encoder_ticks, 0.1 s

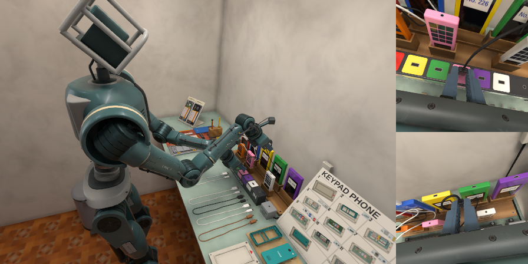R joints 41 -9 -10 81 -9 -79 12, 666 -118 1045, 70 0 -71, 0 -100 -1, 9. L joints 36 -8 -49 66 -14 -66 54, 593 -48 894, 72 0 -70, 0 -100 1, 15. Torso joints 491. Base. Camera 93 -766 1584, 29 81 -51, 95 -32 3
2512,1951,1932,2975,1944,1145,2183,9,2453,1957,1491,2804,1889,1294,2667,15,491,0,0,2048

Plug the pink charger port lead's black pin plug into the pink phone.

2513,1951,1932,2973,1945,1146,2183,0,2453,1952,1493,2784,1886,1303,2674,0,491,0,0,2048
